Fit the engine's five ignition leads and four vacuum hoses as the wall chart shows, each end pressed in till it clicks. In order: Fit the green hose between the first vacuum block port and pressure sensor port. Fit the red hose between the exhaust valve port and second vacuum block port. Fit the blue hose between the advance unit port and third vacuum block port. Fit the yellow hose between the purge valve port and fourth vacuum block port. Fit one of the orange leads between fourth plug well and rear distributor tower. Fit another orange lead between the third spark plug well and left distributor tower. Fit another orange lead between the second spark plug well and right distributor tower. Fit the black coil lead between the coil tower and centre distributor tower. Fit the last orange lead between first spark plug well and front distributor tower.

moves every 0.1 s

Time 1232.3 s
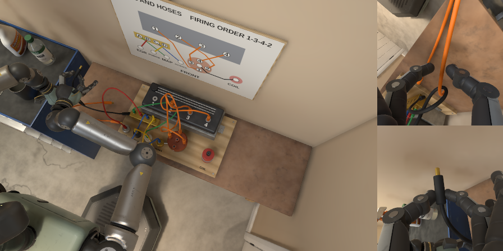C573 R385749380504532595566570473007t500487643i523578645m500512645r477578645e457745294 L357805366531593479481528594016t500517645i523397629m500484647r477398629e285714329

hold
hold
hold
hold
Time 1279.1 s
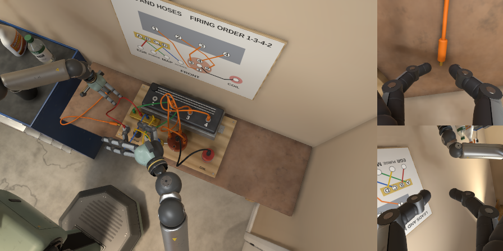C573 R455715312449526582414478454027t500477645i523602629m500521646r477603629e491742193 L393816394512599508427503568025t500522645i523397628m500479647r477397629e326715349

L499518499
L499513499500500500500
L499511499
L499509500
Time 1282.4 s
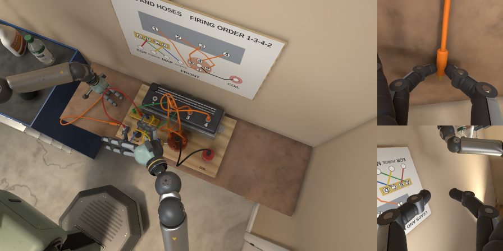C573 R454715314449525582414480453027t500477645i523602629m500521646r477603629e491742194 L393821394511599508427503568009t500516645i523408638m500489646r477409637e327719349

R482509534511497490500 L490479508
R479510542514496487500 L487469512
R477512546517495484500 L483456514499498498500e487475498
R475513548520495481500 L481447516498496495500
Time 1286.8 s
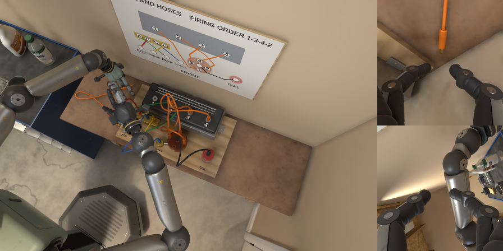C573 R429724352447499585470594482027t500477645i523602629m500521646r477602629e486753222 L419806402525596507467502594026t500523645i523398629m500479647r477398630e348720340

hold
L499499499i500499499
hold
L499504498
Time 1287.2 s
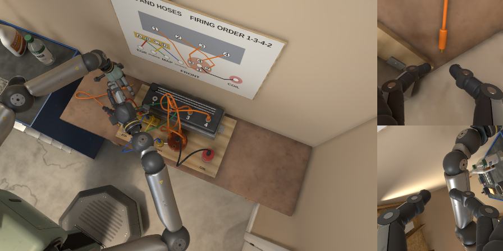C573 R430724352447499585470594482027t500477645i523602629m500521646r477602629e486753222 L419806402526596507467502594026t500523645i523398629m500479647r477398630e348720340

L500515499
L501523499
L501525499
L500522500
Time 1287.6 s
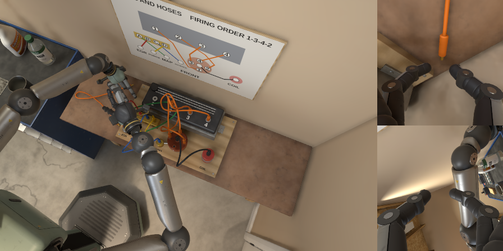C573 R430724352447499585470594482027t500477645i523602629m500521646r477602629e486753222 L420814402526596506467503594026t500523645i523397628m500479647r477398630e351726339

L499518499
L498514499
L497511498i500501501
L497510498
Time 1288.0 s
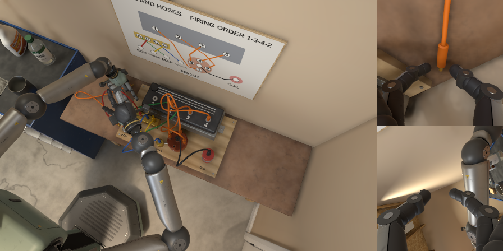C573 R430724352447499585470594482027t500477645i523602629m500521646r477602629e486753222 L420821402526596506467503594026t500523645i523397629m500479647r477398630e353732338

L498508498
L498506498
hold
L497500498
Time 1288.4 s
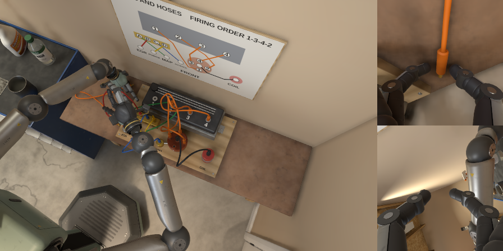C573 R430724352447499585470594482027t500477645i523602629m500521646r477602629e486753222 L421824402526596507467502594026t500523645i523398629m500479647r477398630e354734337

hold
hold
hold
hold
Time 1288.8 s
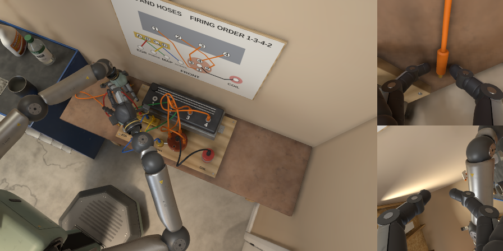C573 R430724352447499585470594482027t500477645i523602629m500521646r477602629e486753222 L420824402526596507467502594026t500523645i523398629m500479647r477398630e354734337

Lt500498500m500502500
Lt500495500m500505500
hold
Lt500495500m500505500
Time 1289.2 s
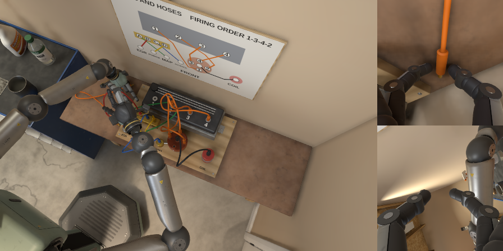C573 R430724352447499585470594482027t500477645i523602629m500521646r477602629e486753222 L420824402526596507466502594020t500520645i523398629m500483647r477398630e354734337

Lt500495500m500505500
Lt500495500m500505500
Lt500495500m500505500
Lt500495500m500505500
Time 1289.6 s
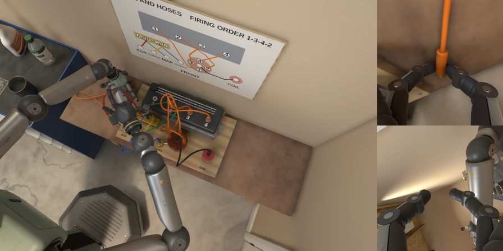C573 R430724352447499585470594482027t500477645i523602629m500521646r477602629e486753222 L420824402526596507466502594012t500516645i523398629m500487647r477398630e354734337

Lt500498499m500504498
Lt500495498i500503503m500509496r500501501
Lt500492496i500506505m500513493r500505504
Li500506505m500512494r500508507
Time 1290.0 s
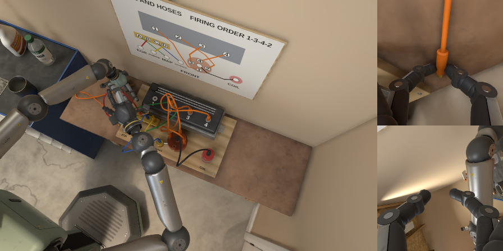C573 R430724352447499585470594482027t500477645i523602629m500521646r477602629e486753222 L420824402526596507466502594009t500515645i523400631m500488646r477400631e354734337

Lt500491497i500506505m500513495
Lt500491497i500506505r500506505
Li500506505m500512496r500507505
Li500506504m500512495r500505503
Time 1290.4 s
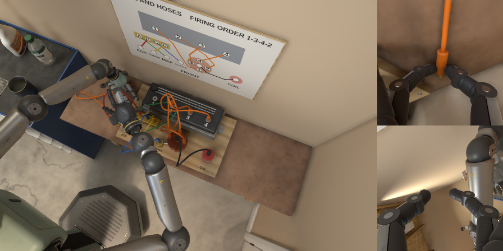C573 R430724352447499585470594482027t500477645i523602629m500521646r477602629e486753222 L420824402526596507466502594009t500515645i523407637m500489646r477408638e354734337

hold
Li500503502
L497500498i500504503
hold
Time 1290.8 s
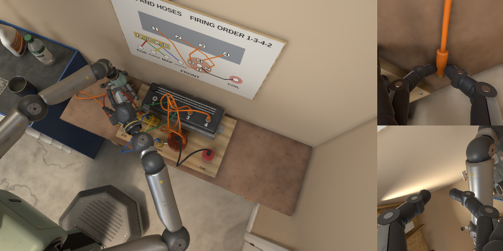C573 R430724352447499585470594482027t500477645i523602629m500521646r477602629e486753222 L420824402526596506467503594009t500515645i523411640m500489646r477412641e354734338

Li500502501r500499499
Li500499499
L497498499
L497496499
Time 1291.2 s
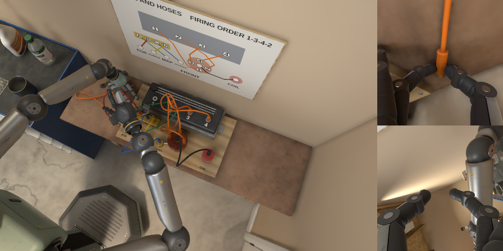C573 R430724352447499585470594482027t500477645i523602629m500521646r477602629e486753222 L420824402526596506466503594009t500515645i523416643m500489646r477413641e353734338

L498493498501501500500
L498491497t500492497m500511496
L495489497
L492485495
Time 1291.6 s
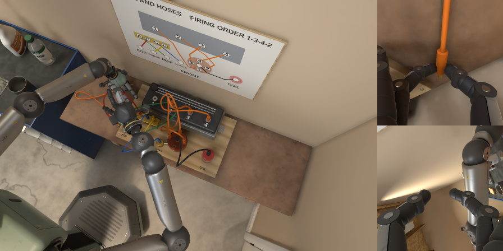C573 R430724352447499585470594482027t500477645i523602629m500521646r477602629e486753222 L420821402526596507467502595009t500515645i523416643m500489647r477416643e351730339

L488475494
L485464495500498499500
L479453496499493495500t500495498i500495497m500508497r500495497
R498500502 L474447497498487490500t500497499i500493495m500505498r500493495
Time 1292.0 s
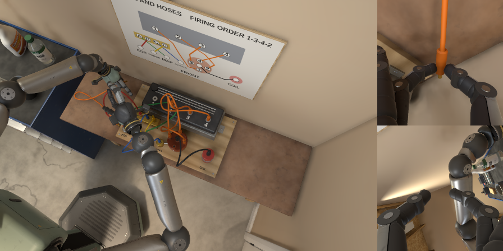C573 R430724352447499585469594482027t500477645i523602629m500521646r477602629e486753222 L414807400529596508463503593009t500515645i523416643m500488647r477416643e336718346

R494506513501499499500 L473448499497479483500i500491494r500491494
R491512525502497498500 L474452499496472476500t500495498m500507497e414494511
R488519537504495497500 L476455501493470472500t500494498i500495497m500509497r500495496
R487522544505494497500 L479457500490471470500
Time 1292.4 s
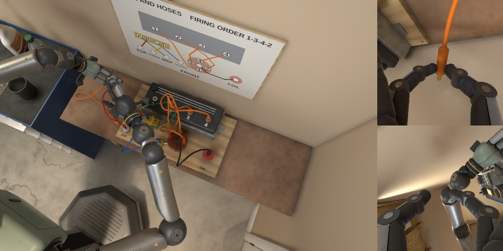C573 R427728362443498582473595484027t500477645i523602629m500521646r477602629e482755232 L404785400553583519436525572009t500515645i523409639m500489646r477410640e300713350

R486526549506494496500 L481460501487472468500r500497498
R485526551507493496500 L483462500485475467500i500498499
R482526551507493496500 L484462499484478467500r500495496
R481526550506494496500 L485461499482480466500e457520484
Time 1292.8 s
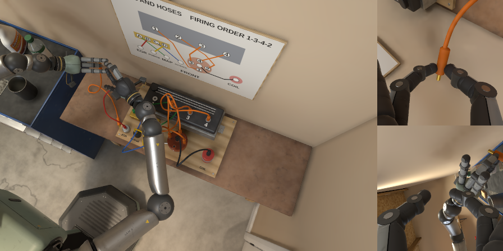C573 R420740384434494575480597490027t500477645i523602629m500521646r477602629e470755252 L397767402577556530437569536008t500515645i523407637m500489647r477409638e273724345

R482523544505495497500 L486460499481483465500i500499499e465517484
R483519535504497498500 L487459499481487466500e471515485
R481509518502499499500 L489461498483491471500e479510488
R480501502 L493467497487495479500
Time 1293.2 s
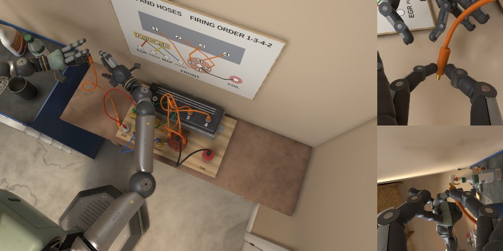C573 R411748400429492570483598495027t500477645i523602629m500521646r477602629e455752268 L391750402590525536473596502008t500515645i523410639m500489647r477411640e259729338

R487496496 L498480496493498488500
L500493498498499496500
hold
hold
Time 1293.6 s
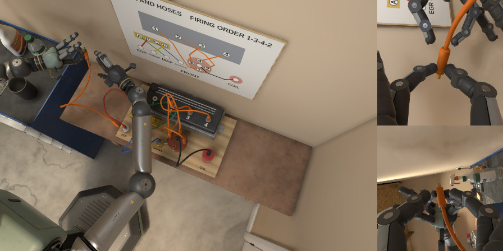C573 R408748399430492571483598495027t500477645i523602629m500521646r477602629e455752268 L390744402591518537483598495008t500515645i523410639m500489647r477411640e257730337

Lt500495498i500497498
Lt500497499m500505498
R501498496 L501499497i500496497r500494496
R501498496 L502499496
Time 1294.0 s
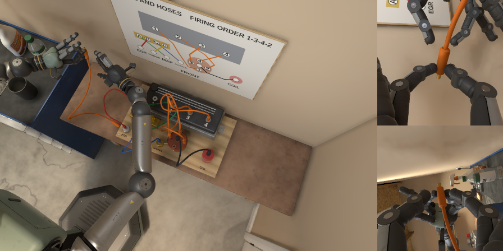C573 R407748399430492571483598495027t500477645i523602629m500521646r477602629e455752268 L390745402591518537483598495009t500515645i523408638m500489647r477411640e257730337

Li500497498
hold
hold
Lr500498499
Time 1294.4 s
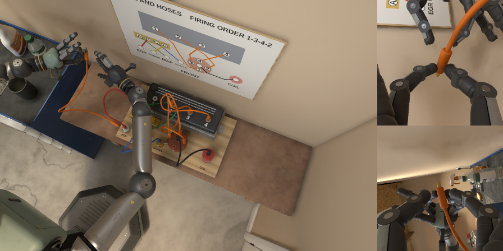C573 R407748399430492571483598495027t500477645i523602629m500521646r477602629e456753268 L390745402591518537483598495009t500515645i523405636m500489647r477406636e257730337

hold
hold
hold
Lt500496499m500504499r500499499
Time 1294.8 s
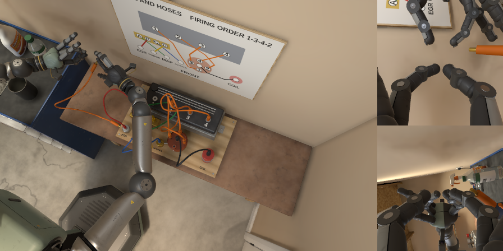C573 R407748399430492571483598495027t500477645i523602629m500521646r477602629e456753268 L390745402591518537483598495002t500513644i523405636m500493645r477406637e257730337

Li500501500m500503499
Lt500497499i500501501m500504499r500500499
Lt500500501i500492493m500499502r500490492
Lt500498501m500501502
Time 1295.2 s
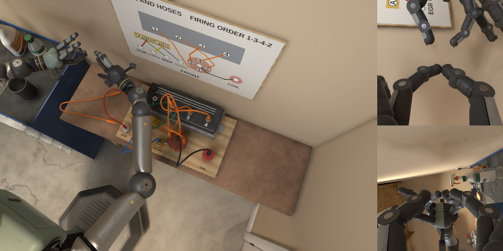C573 R407748399430492571483598495027t500477645i523602629m500521646r477602629e456753268 L390745402591518537483598495000t500511644i523404635m500495645r477408638e257730337

Lt500499502i500495495m500499502r500488490
Lt500510504i500496496m500486505r500496497
Lt500535507i500497498m500467505r500498498
Lt500555503i500498498m500442502
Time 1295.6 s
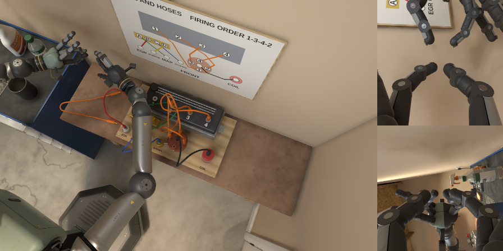C573 R407748399430492571483598495027t500477645i523602629m500521646r477602629e456753268 L390745402591518537483598495019t500519648i523402633m500483651r477399630e257730337

Lt500549500i500496496
Lt500539494m500463495
Lt500523493m500480494
Lt500513495
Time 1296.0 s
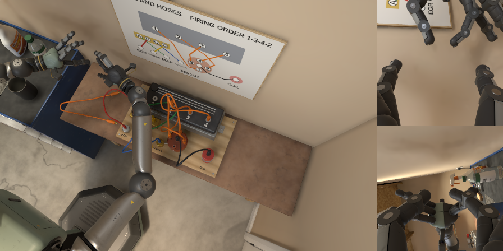C573 R407748399430492571483598495027t500477645i523602629m500521646r477602629e456753268 L390745402591518537483598495119t500568648i523398629m500432649r477398629e257730337

Lt500508497
R502496494 Lt500501498m500500499
R508491485498502501500 Lt500496499m500505500
R514486476497503502500 L501498498t500492500m500509500
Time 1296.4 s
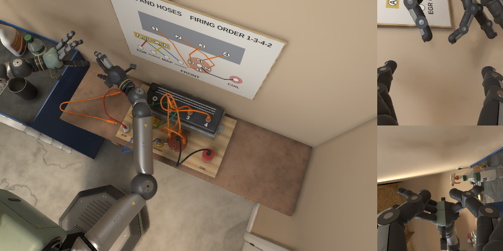C573 R409746397431492572483598494027t500477645i523602629m500521646r477602629e459753265 L390745402591518537483598495126t500572645i523398629m500429647r477398629e257730337

R516482467496504502500 Lt500490500m500511500
R516478462496505503500 L501503498502501503500t500490500m500511500
R515478460496505503500 L501516498507503512500t500491499m500511499
R514477458495505503500 L501526499512505521500m500511499
